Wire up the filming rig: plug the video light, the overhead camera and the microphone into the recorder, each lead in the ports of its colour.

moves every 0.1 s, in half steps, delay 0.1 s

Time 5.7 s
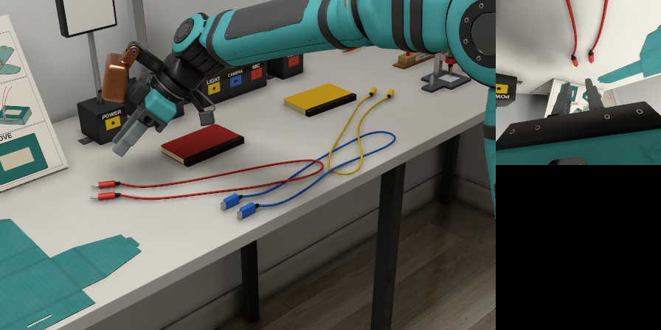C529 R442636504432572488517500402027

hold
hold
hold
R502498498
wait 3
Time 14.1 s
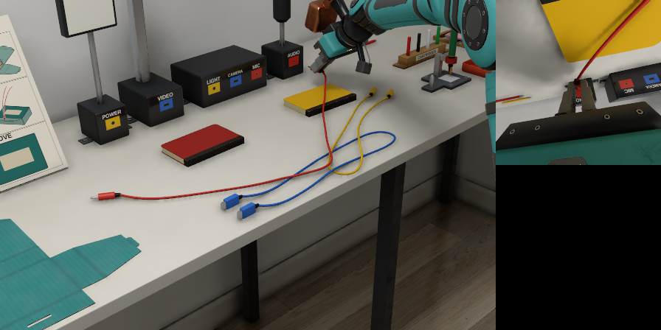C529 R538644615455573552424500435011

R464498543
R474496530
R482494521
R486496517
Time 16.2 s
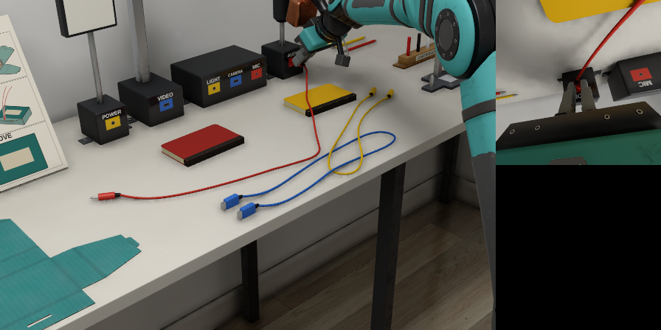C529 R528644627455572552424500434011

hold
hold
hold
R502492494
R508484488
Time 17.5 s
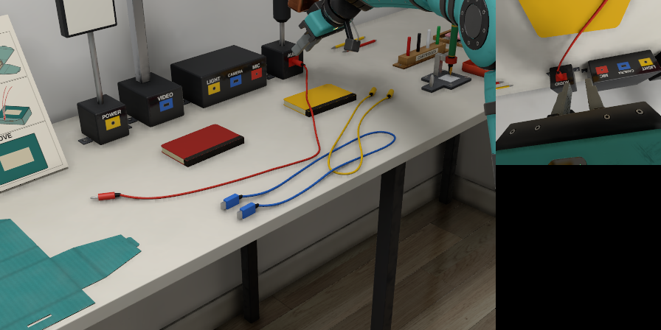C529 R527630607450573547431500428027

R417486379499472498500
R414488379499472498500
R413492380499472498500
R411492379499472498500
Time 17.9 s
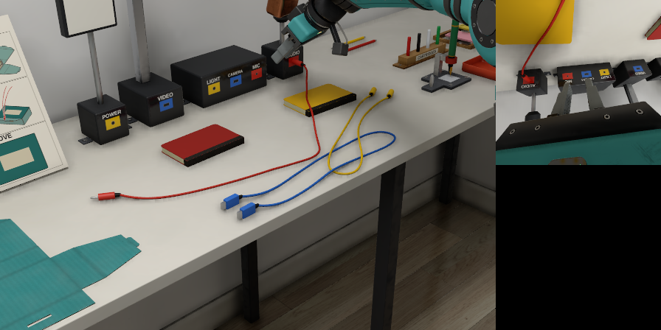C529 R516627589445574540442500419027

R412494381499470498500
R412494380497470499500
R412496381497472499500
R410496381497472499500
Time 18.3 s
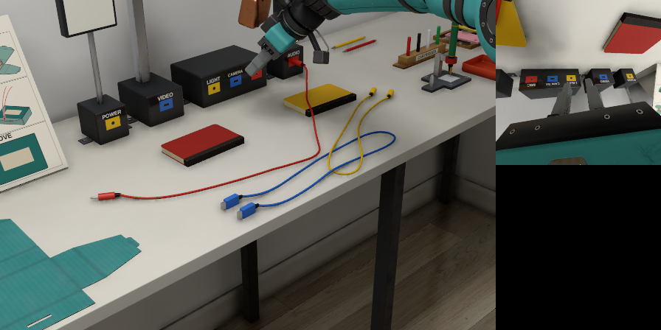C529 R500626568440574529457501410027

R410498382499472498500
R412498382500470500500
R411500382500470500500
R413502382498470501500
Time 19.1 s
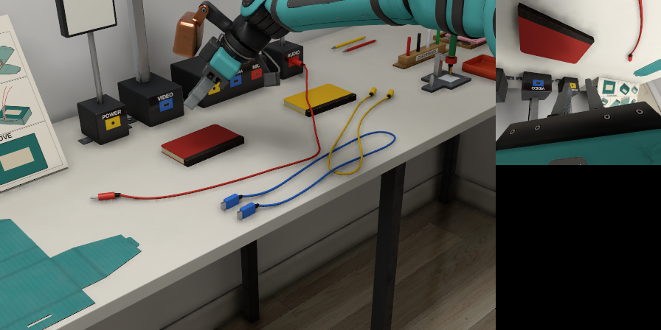C529 R471627530435576508488500401027

R414512385500472500500
R417514387500472500500
R424516396500474500500
R433518408498478500500
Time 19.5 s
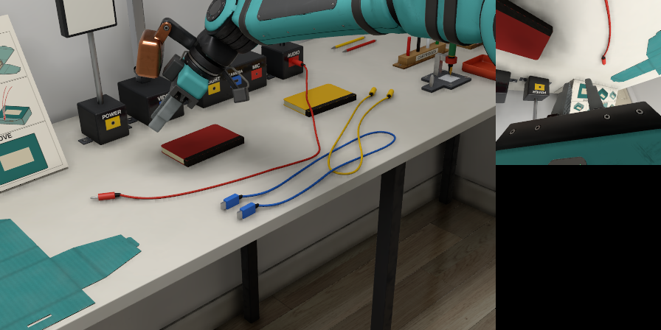C529 R456629511435576498504500400027

R447520426498482500500
R460520443498486500500
R473520458500490500500
R482520471500492500500
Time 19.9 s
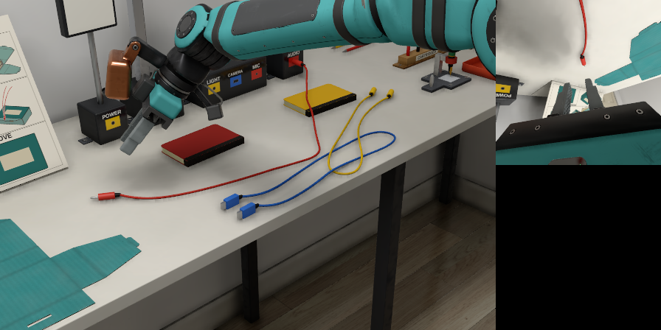C529 R446633498436577491515500401027

R489516482
R493512491
R497508495
R500506498
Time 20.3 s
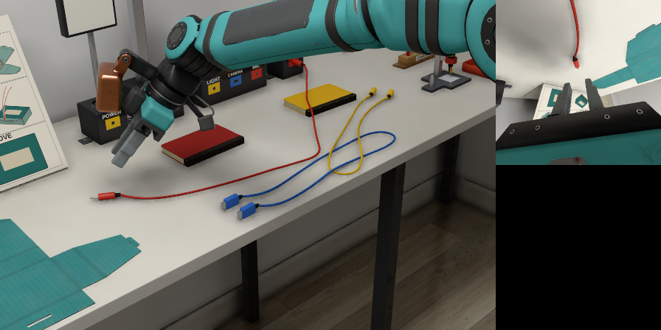C529 R444636494437577488518500402027

R502502498
hold
hold
hold
hold
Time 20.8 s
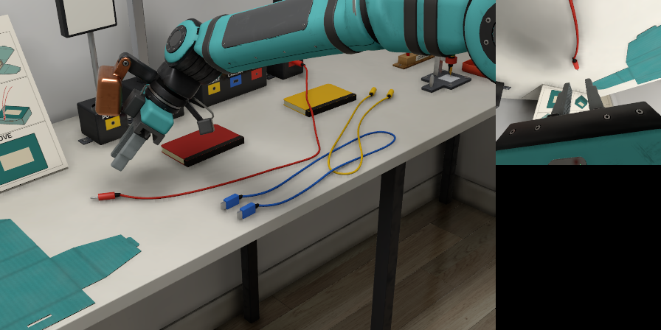C529 R443637494437577488518500402027

R502498500
R504498501
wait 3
R498504500
R494516499
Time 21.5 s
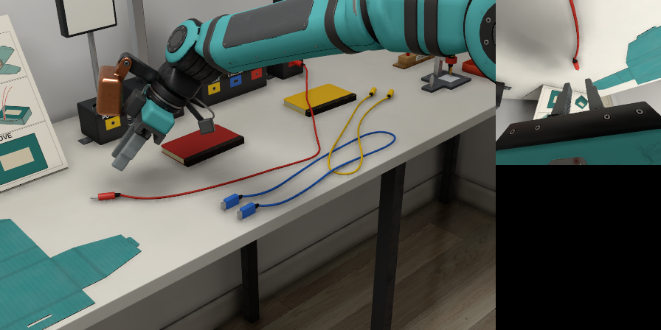C529 R444637494437577488518500402027

R486534497
R479552494
R475560493
R477562494
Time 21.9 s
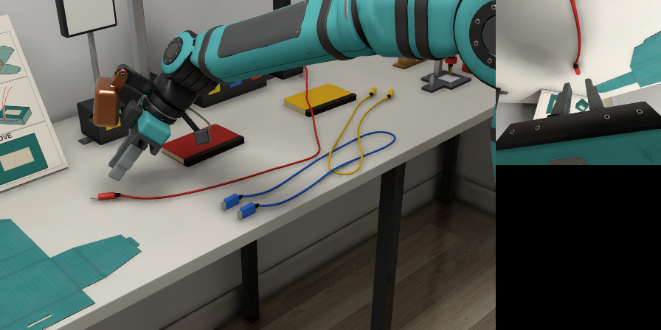C529 R441643494437577488518500402027

R483550495
R491536496
R496518497
hold
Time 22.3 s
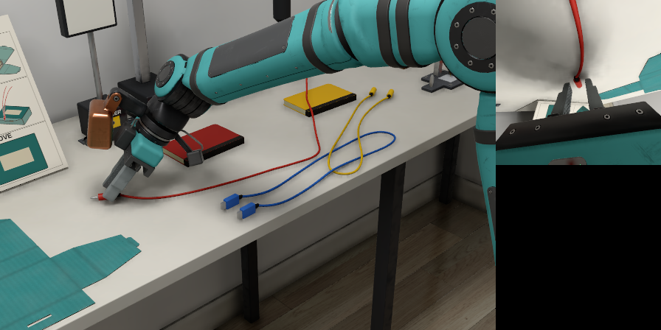C529 R438652493437577488518500402027

hold
hold
R502496500500500500473
hold
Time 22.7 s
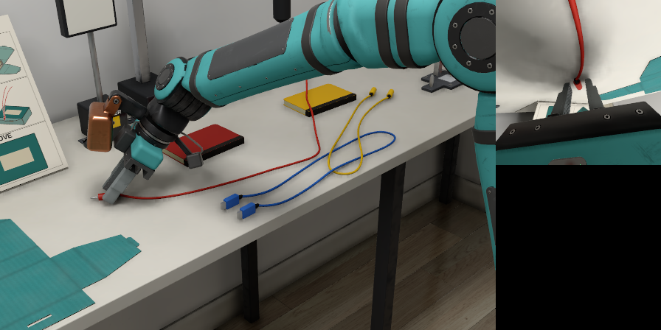C529 R438652493437577488518500402027

hold
R502498498
R502496498
R504486499
R506468503500502500500
R516442511500504500500
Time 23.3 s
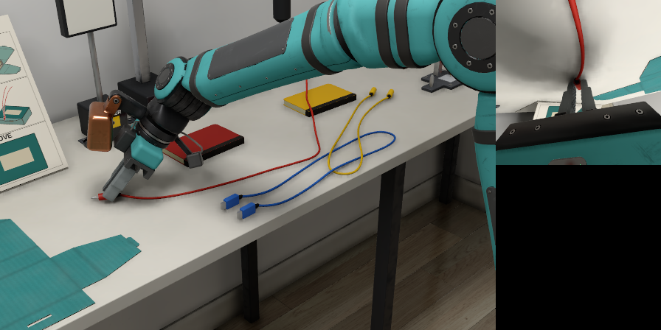C529 R438652493437577488518500402011

R528418523500508500500
R549410547500514500500
R566412568500520500500
R580432586500526500500
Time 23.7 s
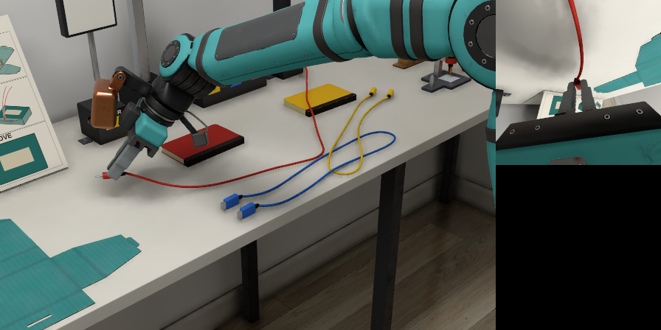C529 R442641496437577491514500401011

R589446599500530500500
R594462606502534500500
R596472607502534500500
R597476609502534500500
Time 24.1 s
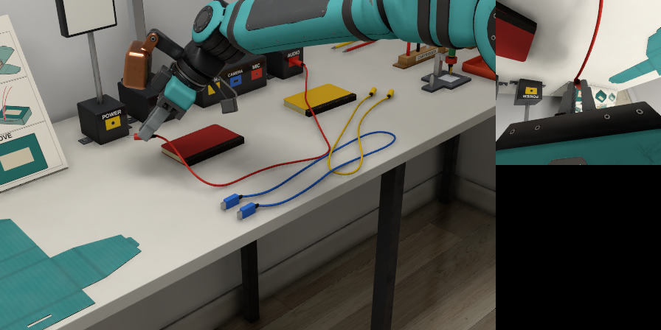C529 R455632511436577500499499400011

R597478608500534498500
R598482608500534498500
R598484608502534498500
R598488609502536500500
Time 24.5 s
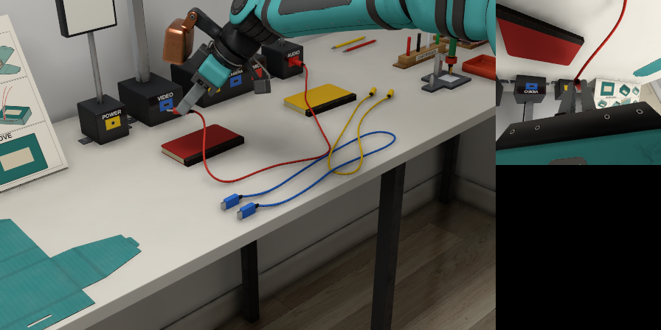C529 R471628529437577512480499402011

R598490609502536500500
R599494610502536499500
R600498610502534499500
R601504609502534499500
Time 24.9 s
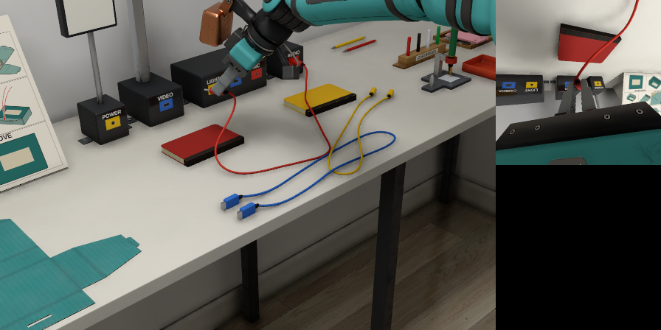C529 R487627547441577524461499408011

R599510608500536500500
R598518606502536499500
R595526606501536497500
R590538604501534497500
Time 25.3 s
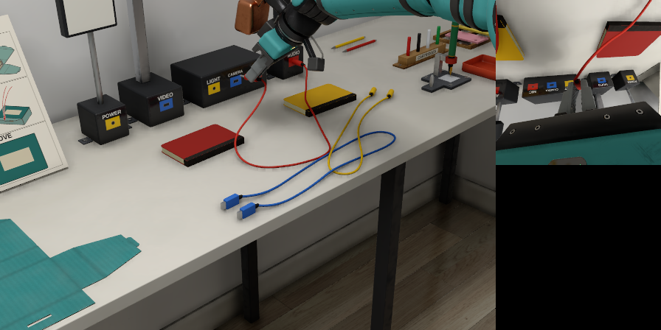C529 R503628565447577536444499417011

R581544601502534499500
R564548593502528499500
R542546581501522499500
R521542567500516500500
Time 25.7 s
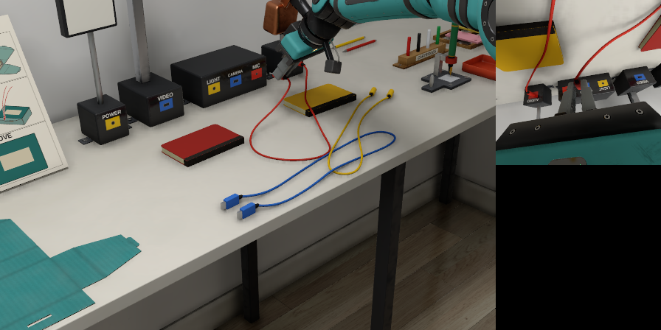C529 R517635582455577545429500429011

R504534551500512500500
R495524536
R490516523
R490512515
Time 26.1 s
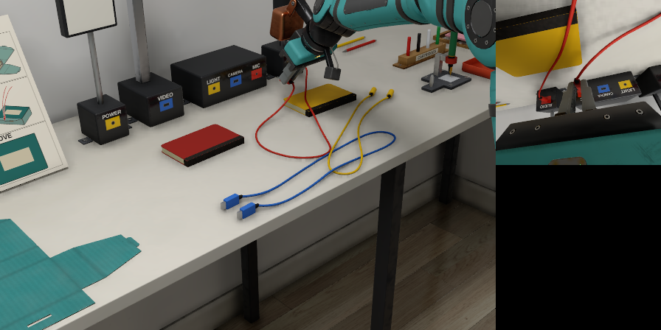C529 R519641592458577548424499435011

R491508511
hold
R496498502
hold
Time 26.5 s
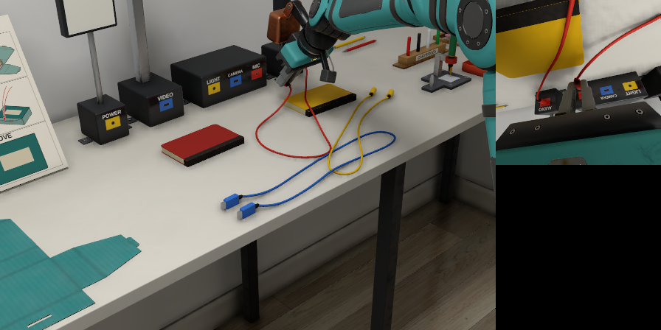C529 R518643595459577548424500435011

hold
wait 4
R498496496
hold
hold
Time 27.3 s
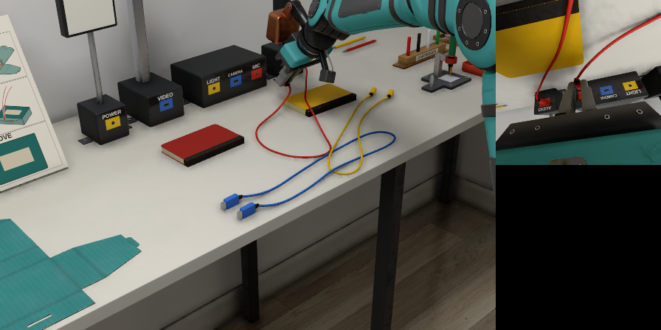C529 R518643595459577548424500435011

R492498503
R483498514
R470500529
R461500540
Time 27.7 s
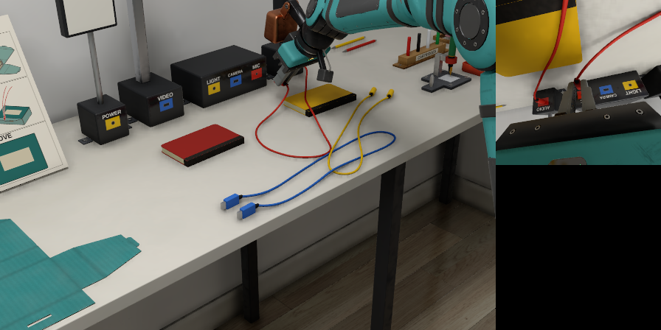C529 R516643596459577548424500435011

R461500543
R465498538
R474496528
R480496520
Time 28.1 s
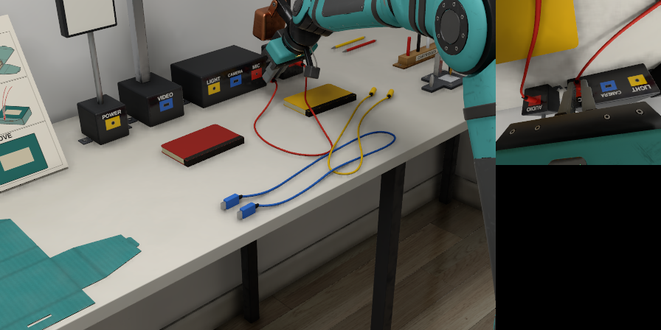C529 R510644603459577548424500435011

R484496515
R485498514
R484496515
R483496517
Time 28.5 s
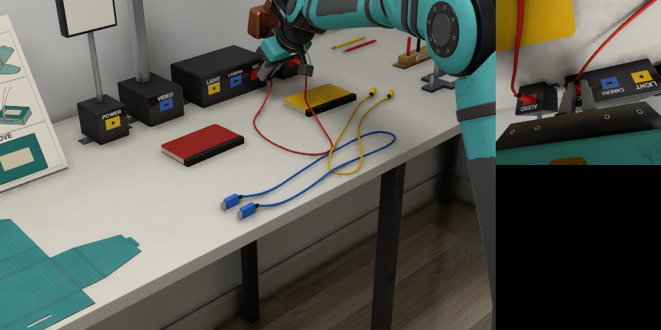C529 R507644606459577548424500435011

R482496518
R483496517
R484496515
hold
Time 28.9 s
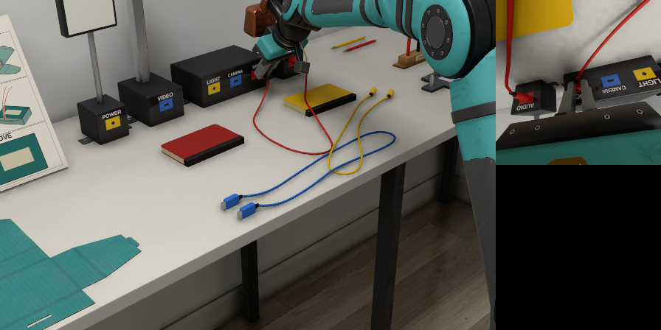C529 R506644608459578547424499435011

R495496503
R500496497
R502496494
R504496493
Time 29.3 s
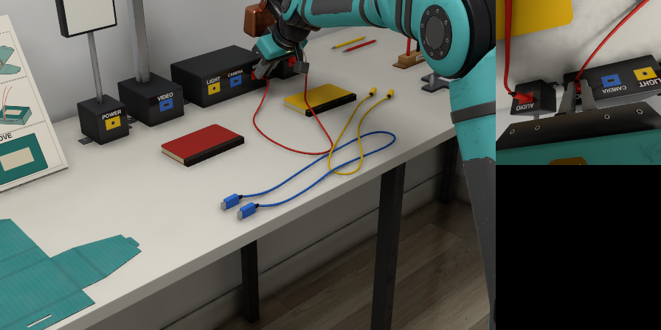C529 R506644608459578547424500435011

R502496491502498501500
hold
hold
hold
R501496493498498499516
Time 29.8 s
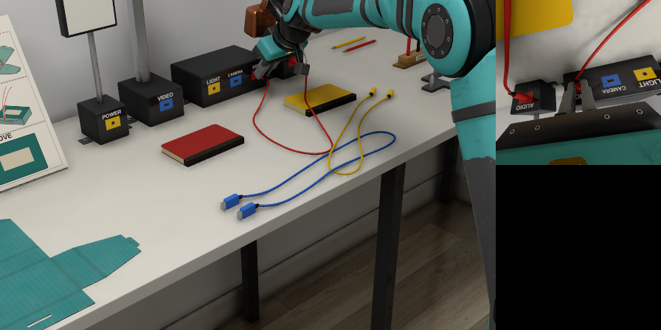C529 R506644608459577548424500435011

hold
hold
R501498498500500500500
R501496498
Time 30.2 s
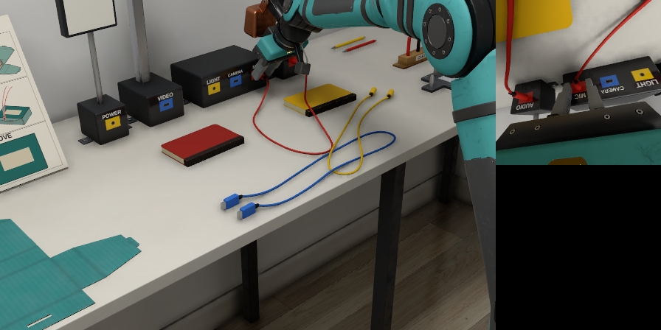C529 R506644607459578548425500434027

R507488492
R513472482
R532450467500504500500
R548428454500508500500
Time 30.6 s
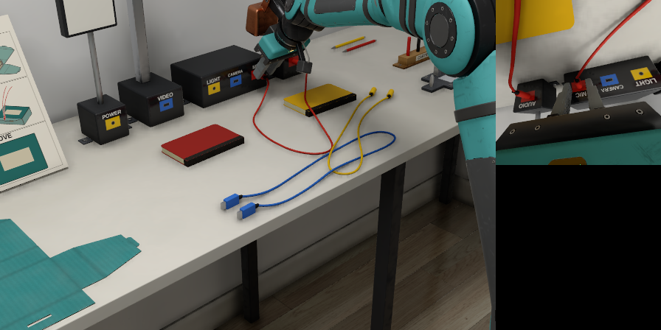C529 R507642606459577548424500435027

R571420448502518501500
R585426448502530501500
R594448460503540502500
R593468471503548500500
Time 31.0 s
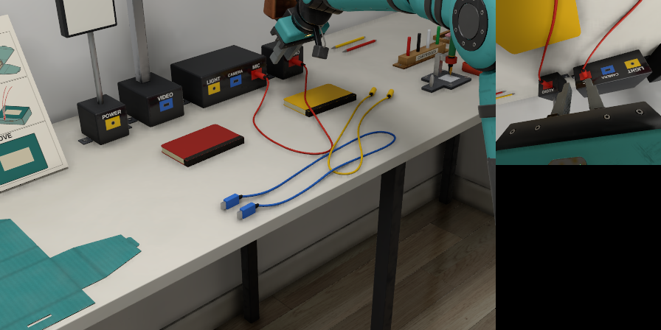C529 R519630599463577552418500443027

R590486482504550500500
R585494487504552500500
R585498488504552500500
R583500488504552500500
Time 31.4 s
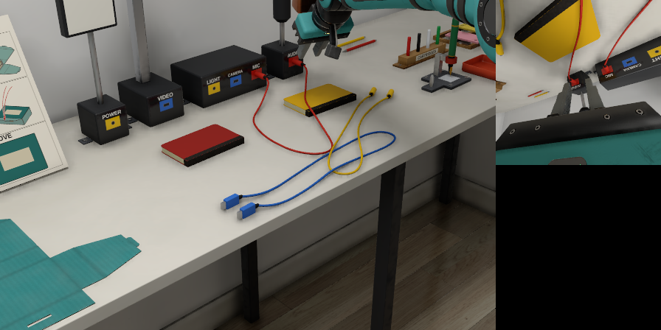C529 R533628596479575562405500468027

R584502489504550499500
R584504489504550499500
R584504490504552499500
R583506488504552498500
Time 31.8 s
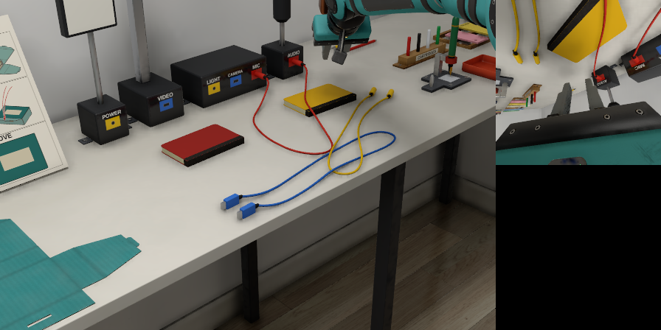C529 R547629594497574567400500496027

R578508488504550498500
R571512489504544498500
R561516489504538499500
R549520492502530500500
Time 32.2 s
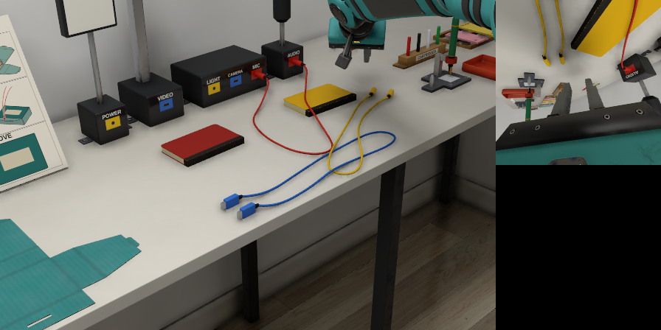C529 R560631593516573567403500523027

R535522493502522499500
R522522495501514497500
R511520496
R505514496499504498500
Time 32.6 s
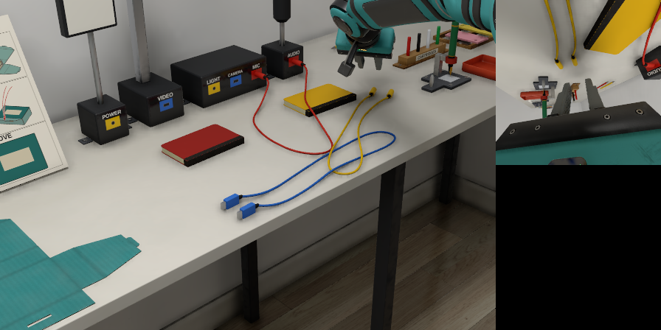C529 R566635592524572565406500535027

R501508497
R501504497
hold
hold
